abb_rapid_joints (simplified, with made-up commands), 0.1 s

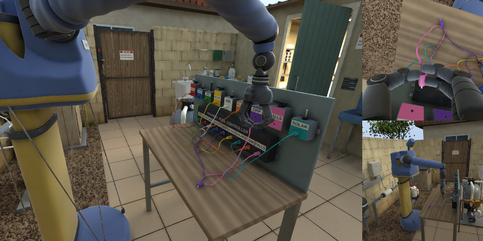R joints 104 55 -116 90 -75 8 17, 797 -503 279, 0 1 -100, -29 96 1, 3, tips 0 -15 158, 15 6 160, -15 14 161. Torso joints 867. Base. Camera 278 -1074 550, 31 89 -33, 94 -33 2
MoveAbsJ [104.3,54.9,-116.4,89.9,-75.0,8.0,17.2], v10, fine, tool0;
g_MoveTo 3.0;
Set_thumb [0.0,-15.4,158.1];
Set_index [15.2,5.8,160.3];
Set_middle [-15.2,14.4,160.7];
Set_torso [867.2];
Set_base [0.0,0.0,0.0];

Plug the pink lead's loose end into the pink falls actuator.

MoveAbsJ [102.6,51.0,-115.9,83.7,-74.2,9.1,23.8], v300, fine, tool0;
g_MoveTo 0.0;
Set_thumb [0.0,4.0,145.9];
Set_index [15.2,-10.6,149.5];
Set_middle [-15.2,-3.4,150.7];
Set_base [0.0,0.1,0.0];
